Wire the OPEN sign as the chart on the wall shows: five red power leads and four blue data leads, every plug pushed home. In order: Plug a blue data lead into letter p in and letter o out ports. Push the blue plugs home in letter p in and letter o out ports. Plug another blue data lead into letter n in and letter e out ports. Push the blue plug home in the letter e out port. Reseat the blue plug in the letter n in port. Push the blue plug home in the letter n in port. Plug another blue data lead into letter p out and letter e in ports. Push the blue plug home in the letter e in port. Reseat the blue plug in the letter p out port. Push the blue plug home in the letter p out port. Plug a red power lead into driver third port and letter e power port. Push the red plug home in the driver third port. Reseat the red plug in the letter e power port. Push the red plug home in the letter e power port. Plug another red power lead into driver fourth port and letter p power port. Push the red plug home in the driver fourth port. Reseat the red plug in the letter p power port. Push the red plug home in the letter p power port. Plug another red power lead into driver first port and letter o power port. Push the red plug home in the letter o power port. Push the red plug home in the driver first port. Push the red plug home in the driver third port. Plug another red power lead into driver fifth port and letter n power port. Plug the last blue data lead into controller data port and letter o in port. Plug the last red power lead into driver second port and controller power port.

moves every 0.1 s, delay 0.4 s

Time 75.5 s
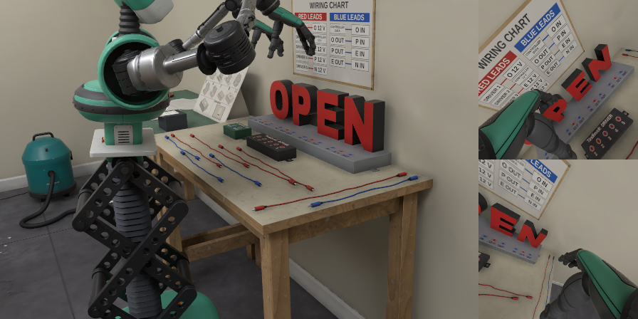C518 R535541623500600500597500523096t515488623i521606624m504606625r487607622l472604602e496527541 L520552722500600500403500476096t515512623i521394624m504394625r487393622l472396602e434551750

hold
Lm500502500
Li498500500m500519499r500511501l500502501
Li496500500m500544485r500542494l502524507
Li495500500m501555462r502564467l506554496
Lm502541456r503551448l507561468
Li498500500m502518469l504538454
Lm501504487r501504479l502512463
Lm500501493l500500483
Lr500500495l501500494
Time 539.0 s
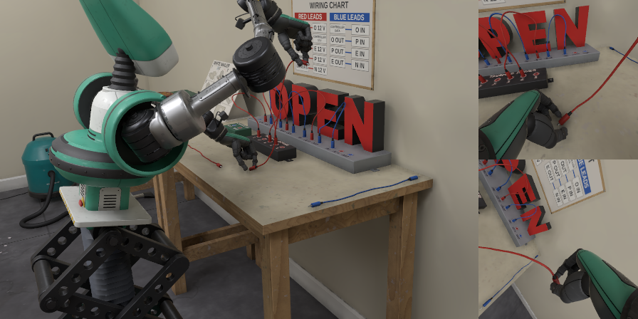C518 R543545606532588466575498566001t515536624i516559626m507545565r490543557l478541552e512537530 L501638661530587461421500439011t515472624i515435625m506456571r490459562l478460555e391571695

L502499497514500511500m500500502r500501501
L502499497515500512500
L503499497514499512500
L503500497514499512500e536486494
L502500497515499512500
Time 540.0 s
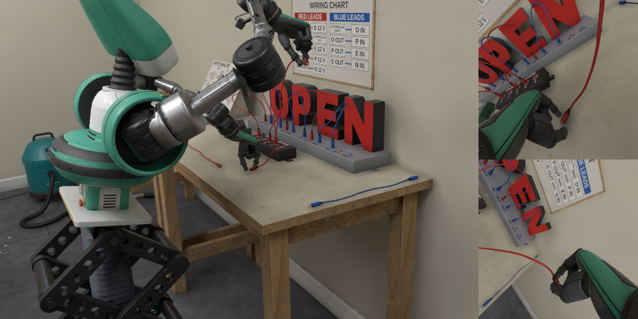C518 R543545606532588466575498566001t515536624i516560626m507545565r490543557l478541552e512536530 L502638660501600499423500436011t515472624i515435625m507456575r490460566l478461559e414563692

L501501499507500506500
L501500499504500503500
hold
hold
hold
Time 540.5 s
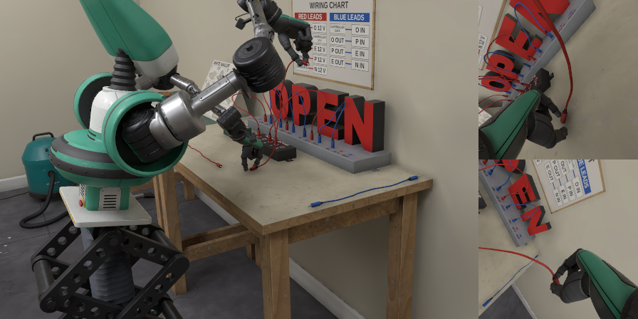C518 R543545606532588466575498566001t515536624i516560626m507545565r490543557l478541552e512537530 L502639660482596522423500436011t515472624i515435625m507456575r490460566l478461559e432559685

hold
L500500500
hold
hold
hold
hold
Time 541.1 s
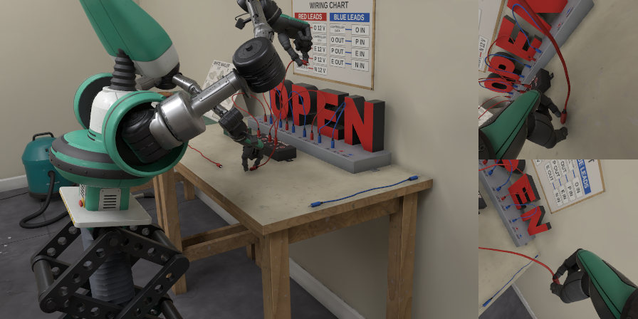C518 R543545606532588466575498566001t515536624i516560626m507545565r490543557l478541552e512537530 L503638659481596523423500436011t515472624i515435625m507456575r490460566l478461559e433559684

hold
hold
hold
Rt501505499i501493498r500500501
hold
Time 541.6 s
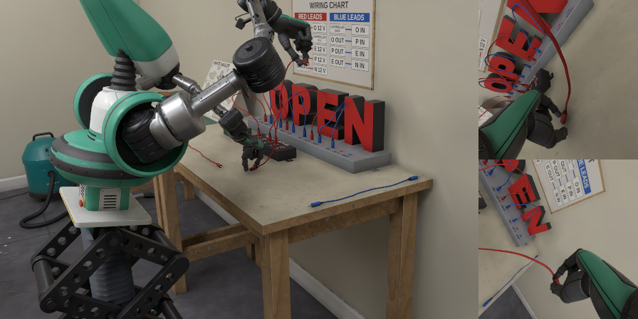C518 R543545606532588466575498566001t515536624i516560626m507545565r490543557l478541552e512537530 L503639659481596523423500436011t515472624i515435625m507456575r490460566l478461559e433559684

L500500500500499501500
L502500499501494501500
L506499497501488501500
L507499496502486502500
L506499497502486502500
L504499498501491501500
L502499499500496500500
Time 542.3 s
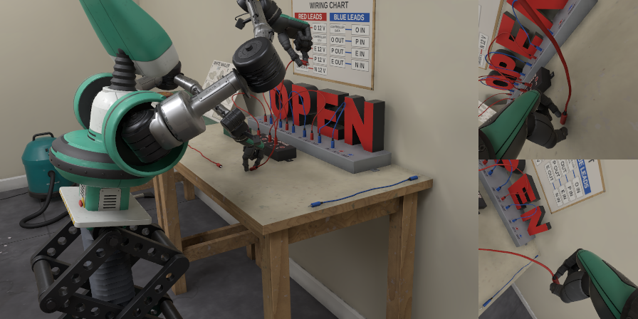C518 R543545606532588466575498566001t516536625i516559625m507545565r490543558l478541552e512537530 L503639659479595522427500431011t515472624i515435625m507456575r490460566l478461559e434559683

hold
hold
hold
hold
L500500500
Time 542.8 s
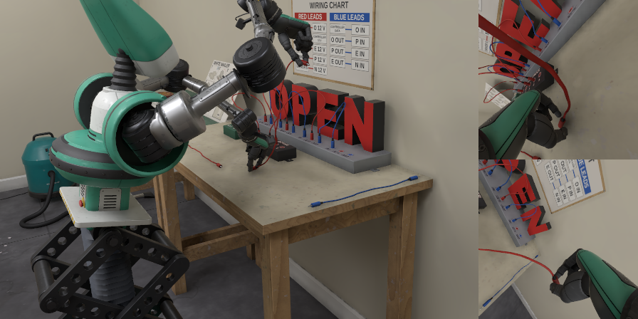C518 R543545606532588466575498566001t516536625i516559625m507545565r490543558l478541552e512537530 L505638658473594519440500420011t515472624i515435625m507456575r490460566l478461559e441561679

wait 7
L500499499t500498500
L500499498t500495500i500504500
L500499498t500495500
Lt500495500i500505500
Lt500495500i501505500
Lt500495500i501505500
Lt500497500i500503500
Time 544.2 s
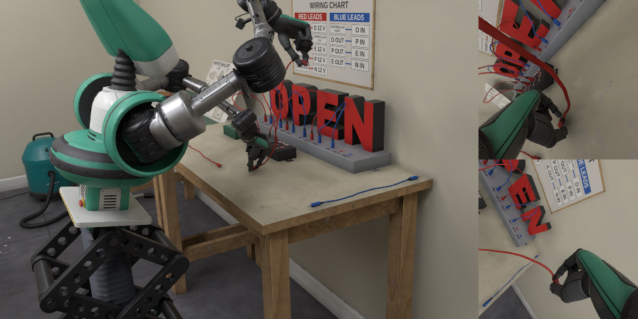C518 R543545606532588466575498566001t516536625i516559625m507545565r490543558l478541552e512537530 L505638657474595519440500420007t515469625i515436625m507456575r490460566l478461559e441561679

Lt500495498i500505498m500500499
Lt501490496i502510496m500500497r500500497l501500498
Lt501486494i502514494
Li502513495m500500497r500500497l501500497
Lt501486495m500500497r500500497l501500497
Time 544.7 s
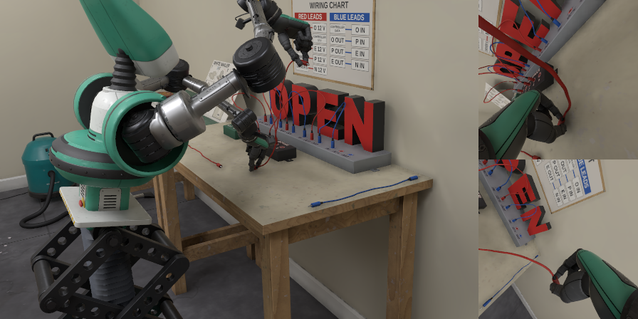C518 R543545606532588466575498566001t516536625i516559625m507545565r490543558l478541552e512537530 L505638657474595519440500420001t515465625i516440626m507456575r490460566l478461559e442561679

Lm500500497
Lm500500497r500500497l500500498
L499499499m500500497r500500497l500500498
Rt500506498
Lt502486496m500500497r500499497l500499498
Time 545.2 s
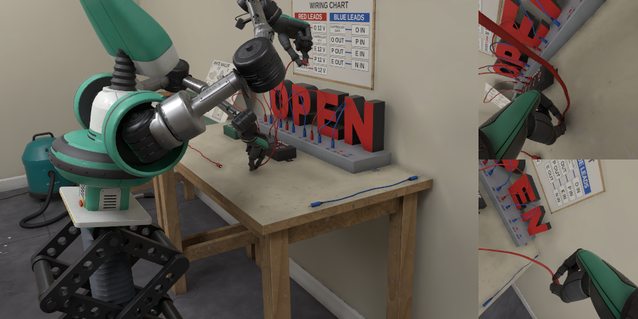C518 R543545606532588466575498566001t516536625i516559625m507545565r490543558l478541552e512537530 L505638657474595519440500420000t515464624i516442625m507456570r490460562l479461556e442561679

L500499500
Lm500500497l500499498
hold
Lm500499498r500499499l500499499
hold
